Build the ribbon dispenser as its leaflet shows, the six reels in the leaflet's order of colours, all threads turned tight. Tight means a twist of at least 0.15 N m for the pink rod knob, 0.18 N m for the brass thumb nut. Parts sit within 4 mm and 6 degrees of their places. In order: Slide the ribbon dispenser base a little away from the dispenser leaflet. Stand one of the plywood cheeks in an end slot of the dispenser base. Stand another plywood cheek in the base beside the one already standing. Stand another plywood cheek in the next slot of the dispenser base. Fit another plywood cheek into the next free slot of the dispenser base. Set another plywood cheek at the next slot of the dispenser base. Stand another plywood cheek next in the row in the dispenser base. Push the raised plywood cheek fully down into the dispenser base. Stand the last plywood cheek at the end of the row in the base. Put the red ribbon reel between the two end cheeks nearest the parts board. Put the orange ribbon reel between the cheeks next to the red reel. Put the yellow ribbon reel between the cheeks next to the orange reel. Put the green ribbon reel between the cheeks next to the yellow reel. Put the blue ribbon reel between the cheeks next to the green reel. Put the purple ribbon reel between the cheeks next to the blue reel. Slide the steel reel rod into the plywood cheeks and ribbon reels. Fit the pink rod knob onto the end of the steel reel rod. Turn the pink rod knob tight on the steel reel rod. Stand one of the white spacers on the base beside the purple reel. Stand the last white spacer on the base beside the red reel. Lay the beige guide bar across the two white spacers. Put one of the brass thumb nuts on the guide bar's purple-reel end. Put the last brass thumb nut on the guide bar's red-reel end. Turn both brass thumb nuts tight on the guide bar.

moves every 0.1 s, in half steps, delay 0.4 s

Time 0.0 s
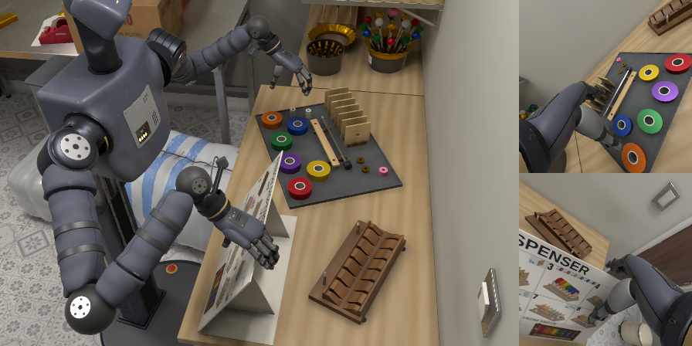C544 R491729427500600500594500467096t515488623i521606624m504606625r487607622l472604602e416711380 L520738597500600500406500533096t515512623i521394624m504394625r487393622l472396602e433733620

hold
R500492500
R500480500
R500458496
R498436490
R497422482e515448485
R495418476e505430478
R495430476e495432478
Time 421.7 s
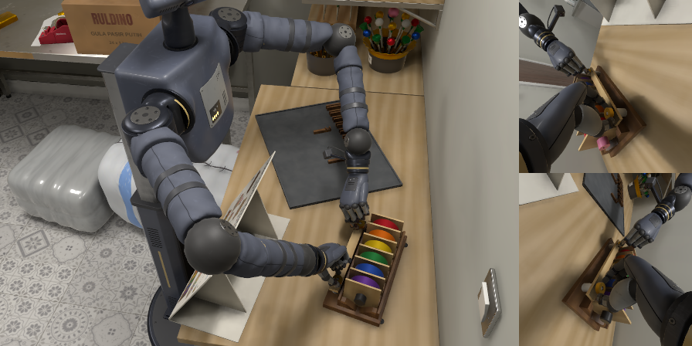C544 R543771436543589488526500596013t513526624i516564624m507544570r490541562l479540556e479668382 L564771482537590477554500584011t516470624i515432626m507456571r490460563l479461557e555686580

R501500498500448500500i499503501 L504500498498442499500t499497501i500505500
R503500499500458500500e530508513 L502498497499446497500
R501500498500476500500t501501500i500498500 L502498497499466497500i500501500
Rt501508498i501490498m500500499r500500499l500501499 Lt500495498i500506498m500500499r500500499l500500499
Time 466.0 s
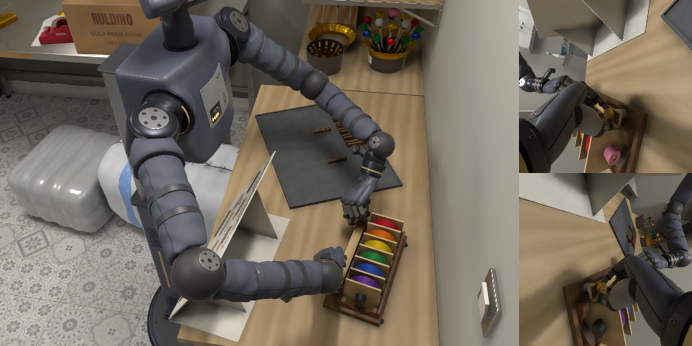C544 R543772436543590508482500598010t514528624i516561625m506543571r490540564l479539557e471683380 L564772482521590462587500549009t515470624i515436625m506455563r490457556l478458551e538721576

R499496504500526500500t502516495i502486495m500500498r500500498e555446523
R499498502497516501500t501505499i501496499m500500501r500500501l500501500
R497498501497500501500t500499500i500501500l500500501
R497498501500478500500t500498500i500502500
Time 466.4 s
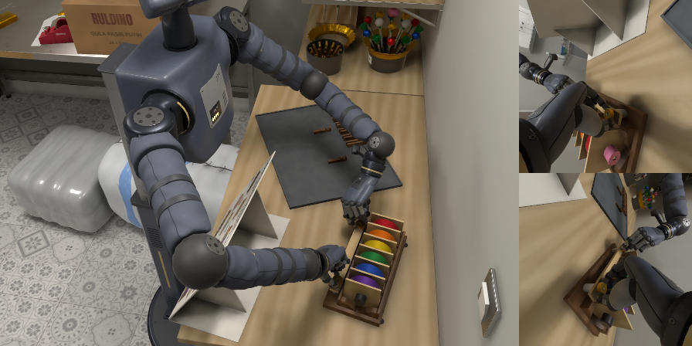C544 R543772436543590491521500598010t514528624i516561625m507544568r490540560l479540554e475673380 L564772481521590462587500549009t515469624i515436625m506455563r490457556l478458551e538721576

R498500496500458500500t500497500i500503500e436566473
R498500492500438500500t500498499i500504500e442578482
R500498490500428500500t501502500i500498501m500500506r500500506l500499506
R500498493500430500500t502511498i501493498m500500505r500500505l500499505
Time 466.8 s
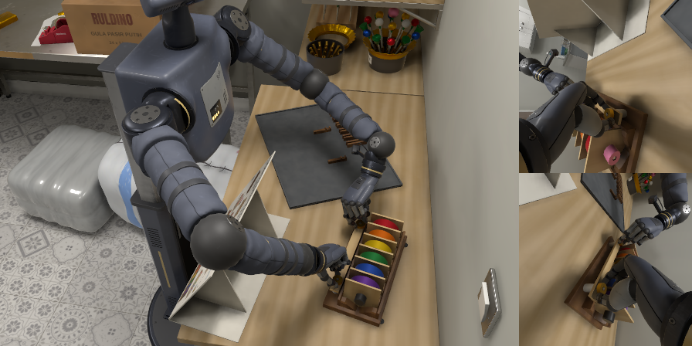C544 R543772436542590486532500595012t514526624i516562625m507544567r490540560l479540554e481666383 L564772482521590462587500549009t515469624i515436625m506455563r490457556l478458551e538721576

R499500497500442500500t502520496i502484495m500500501r500501501l500500501
R500500500500468500500t502523493i503479492m500500497r500500497l501501497
R501500503500496500500t501518495i502484495e506496502
R498498506500524500500t501520494i503482494m500500497r500500497l501501498e490488493
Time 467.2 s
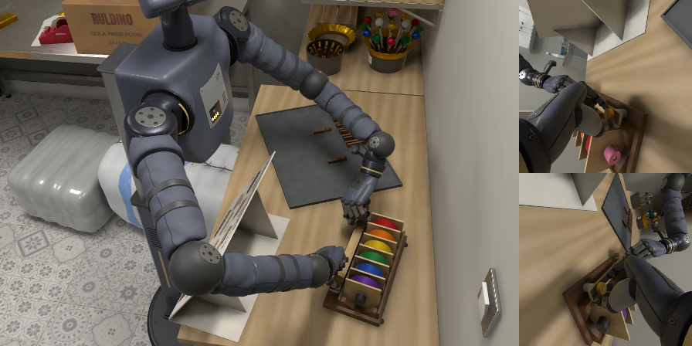C544 R543772435544590503491500600016t514524624i516565625m507543569r490540562l479539555e471680379 L564772481521590462587500549009t515470624i515436625m506455563r490457556l478458551e538721576

R500498507500548500500t501521493i503482493m500500497r500500497l500500498
R500500507500564500500t501523493i503480493m500500497l500500498e483474489
R500500510500570500500m500500497r500500497l500500498
R502498511502564501500
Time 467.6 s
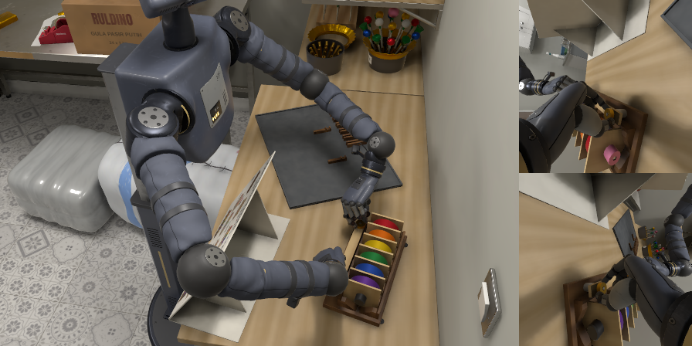C544 R542772435542590515467500594009t516528624i515562625m507544570r491540562l479540556e474683381 L564772481521590462587500549009t515470624i515436625m506455563r490457556l478458551e538721576

R503498509503554499500t503523492m500500497l500501498e572420525
R503498502501534498500m500501498r499501498e557442527 Le500500500
hold
hold
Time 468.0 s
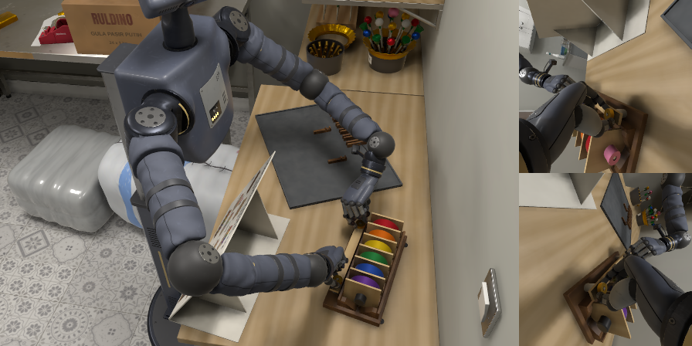C544 R542772436544590496508501600009t514529624i515561625m507544566r491540559l479540553e472677379 L564772482521590462587500549009t515470624i515436625m506455563r490457556l478458551e538721576

R501500498m500501499r500502499l500501499 Lt503479493i504521492
hold
hold
hold
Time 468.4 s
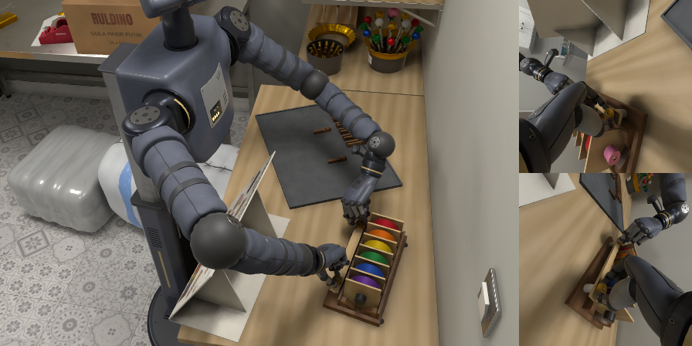C544 R542772436541590486534499594009t514528624i516560625m507544564r490541557l479541552e482666383 L564772482521590462587500549009t515469624i515436625m506455563r490457556l478458551e538721576

R503500499t502513496i502489496 L498500503t501488497i501512497
R504500501498496499500t500501500i500499500 L498500503500496500500t500499500i500501500
R504500501500486500500t500499500i500501500 L498500503500478500500t500501500i500498500
R503500499499474502500t500498500i500503500 L496500502500456500500t501502500i501497500
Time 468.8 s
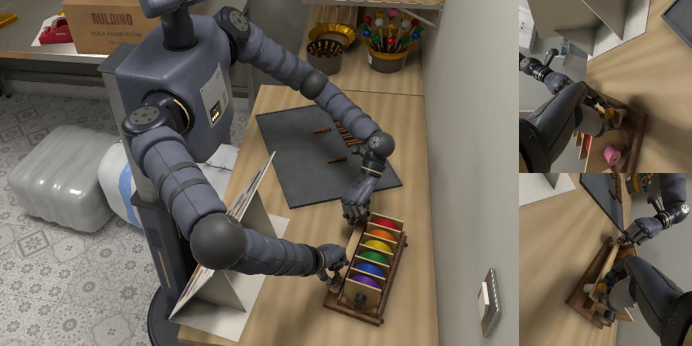C544 R542772436542590486533499594010t514529624i515561625m507545563r490542556l478542551e482666383 L564772481521590462587500549009t516470624i516436625m506455563r490457556l478458551e538721576

R501502496497458501500t499498499i499504500e440572478 L496500499500438500500t501503500i500497500
R502502494498446499500t499497500i500507500m500500502r500499502l500499501 L495500497500428500500i500497500
R500500493502442501500m500500504r500499504l500498504e471558497 L496500495500426500500t500503500m500501502r500501502l500501501
R500500493502442501500t500505500i500496500m499498511r500498510l501497509 L497500493500428500500t499495500i499504500m500501511r501503510l501503509
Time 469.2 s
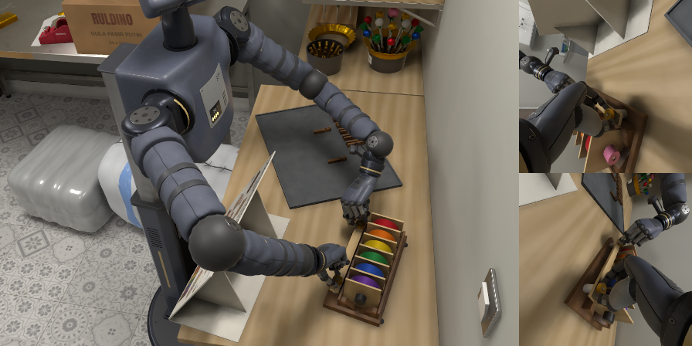C544 R543772436542590488529499596013t515525625i516562625m507545563r490542556l478542551e480668382 L564772482523590463584500554012t515471624i516435625m506455563r490457556l478458551e537722578

R502500497500448500500i500496500 L499498494498436499500i499504500m500501511e452542492
R499502497500458500500t500506500i500495500 L499498497498448499500i499504500
R498500499500476500500t500501500i500499500 L500500500500470500500t500499499
R499500502500496500500t501509498i501491498m500500499r500500499l500501499 L502500501501494498500t501492497i501511497m500500499r500500499l500500499
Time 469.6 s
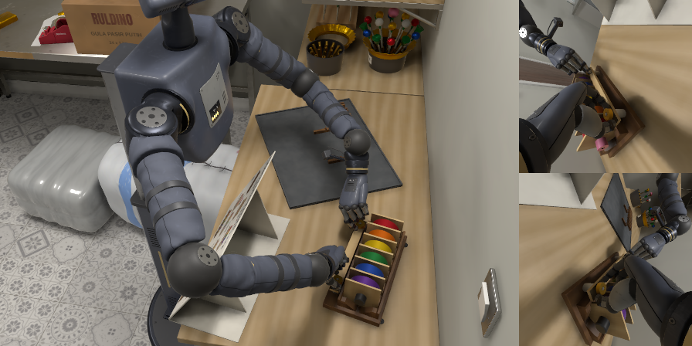C544 R543772436544590502495500600019t515522624i515568625m507545564r490542558l478541552e470681379 L564772482538590479548500587016t516474624i516431625m506455563r490457556l478458551e531726585

R501500503500516500500t501518495i502483494m500500497r500500497l501500497 L502500504501518498500t502483494i503518494m500500497r500500497l500500497
R499500504500532500500t502523493i504479492 L501502506500538500500t503479493i504522492l501500497
R499500504500546500500m500500497r500500497l501500497e483480489 L501502506500556500500t502480493m500500497r500500497l501499497
R498498506500556500500t502516496i502486496m500500497r500500497l501500497 L502500508500568500500m500500497r499500497
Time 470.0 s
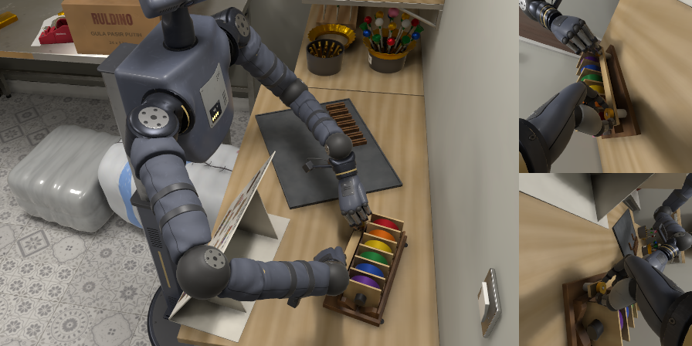C544 R543772435542590515465500594013t515526625i515565626m506543574r490540566l479539560e474685381 L563772481543590494514501599010t515470624i515433626m506456574r491460566l479461560e522733582

R498500506500558500500t502514496i500489497m500500497 L503500507500572500500m500500497l500500498e543464491
R500500507500554500500t504518495i500486496m500500497r500500497l500500498 L503500507502572501500i503522492m500500497r500500497l500500498
R500498507500544500500t504520494i502483494m500500497r500500497l500500498 L503500507501566503500m500500497l500500498
R501498506503534499500t505524492i503481492m500500497e562436526 L502500504499558502500
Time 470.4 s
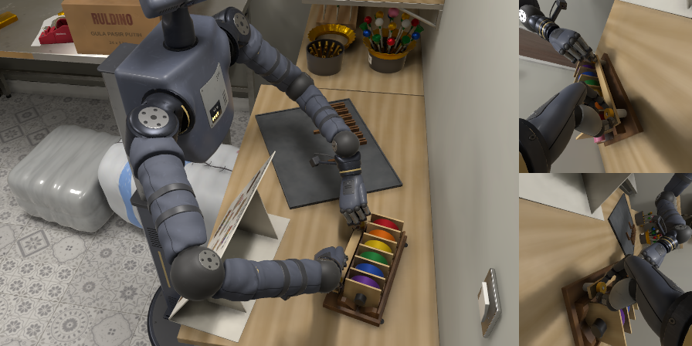C544 R543772436544590506485500599010t514528624i517561625m506543571r490540563l479539557e471683380 L564772481541590484537500593008t516468623i516435625m506456571r491460562l479461557e529727585

R499498502500522500500m500500497r500501498l500501498e536464515 L501500503500538500500t499481493m500500497r500499498l500499498
Ri503482493 L501500498500516500500
Rt505524492m500501498r499501498 L499500497500504500500
R500498500500500500500 Lm500499498r499499499l500499499
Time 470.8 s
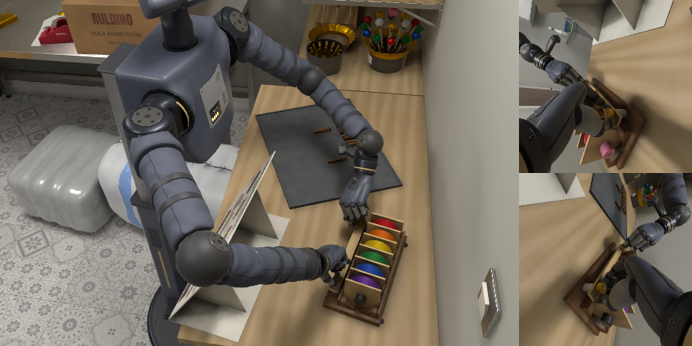C544 R543772436543590490524500597010t514527624i515561625m506543567r490540560l479539554e477671381 L564772482527590466578500563007t517468623i515435625m507456567r490460559l479460554e537721581

Rm500501499r499501499l500501499
R499498502t505522493
Rt504516495i502488496r500502499 Lt498482494r500499499
Rt503511497i501493498l500501499
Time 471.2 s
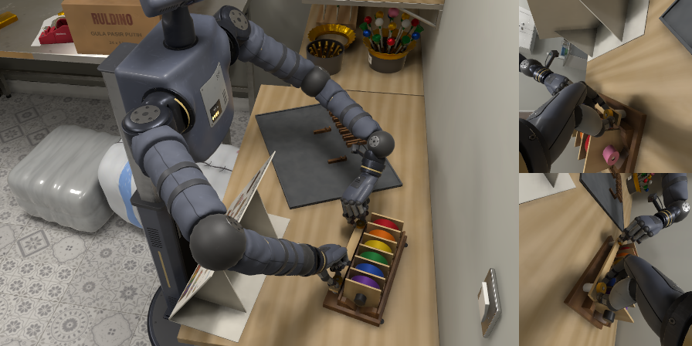C544 R543772436542590485533500594010t514528624i515561625m506544564r490541557l479540552e482667383 L564772482521590462587501548006t517467623i515437625m507456564r490459557l478459552e539719577

Rt503513497i501491498
Rt504515496i502489497l500501500
Rt503516496i502488496
Rt502507498i501494498
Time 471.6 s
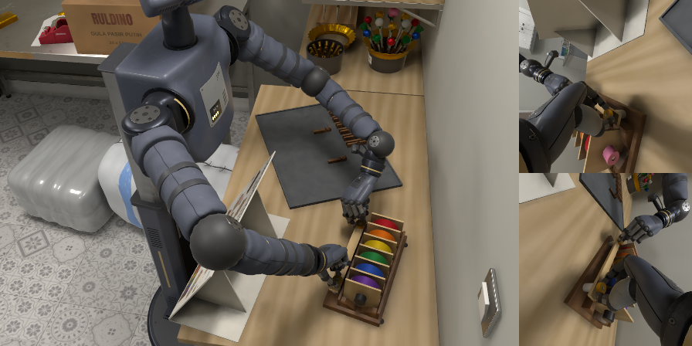C544 R543772436542590485533500594010t515528624i515561625m506545563r490542556l478541551e482666383 L564772482521590462588501548006t517467623i515437625m507455563r490458557l478458552e539719577

R497500501500498500500t500499500i500501500
R497500501500484500500t500498500i500502500
R498500499500466500500t500497500i500503500
R499502494500446500500t500497500i499504500e435578478 Lt497481493
